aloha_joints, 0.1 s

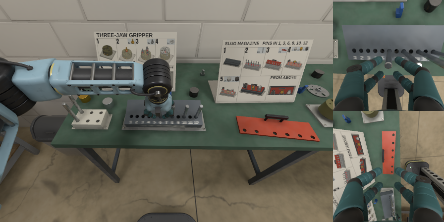R joints 139 68 -116 72 -81 110 7, 459 -502 346, 8 -1 -100, -99 10 -9, 26, tips 19 -21 131, 19 21 131, -19 21 131, -19 -21 131. L joints 97 24 -96 107 -104 84 -6, 471 26 143, 33 2 -94, -1 -100 -3, 24, tips 19 20 131, 19 -20 131, -19 -19 131, -19 18 131. Torso joints 738. Base. Head 0 50. Camera 131 -2 554, 64 0 -77, 0 -100 0
[1.700, 0.412, -1.682, 1.873, -1.817, 1.465, -0.096, 0.22, 0.019, 0.020, 0.131, 0.019, -0.020, 0.131, -0.019, -0.019, 0.131, -0.019, 0.018, 0.131, 2.429, 1.184, -2.016, 1.252, -1.409, 1.921, 0.130, 0.23, 0.019, -0.021, 0.131, 0.019, 0.021, 0.131, -0.019, 0.021, 0.131, -0.019, -0.021, 0.131, 0.738, 0.000, 0.000, 0.000, 0.000, 0.871]

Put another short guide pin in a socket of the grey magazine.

[1.742, 0.436, -1.639, 1.902, -1.759, 1.511, -0.106, 0.21, 0.019, 0.020, 0.130, 0.019, -0.020, 0.131, -0.019, -0.019, 0.131, -0.019, 0.020, 0.131, 2.430, 1.185, -2.016, 1.253, -1.409, 1.921, 0.130, 0.24, 0.019, -0.022, 0.131, 0.019, 0.021, 0.131, -0.019, 0.021, 0.131, -0.019, -0.021, 0.131, 0.738, 0.000, 0.000, 0.000, -0.001, 0.871]
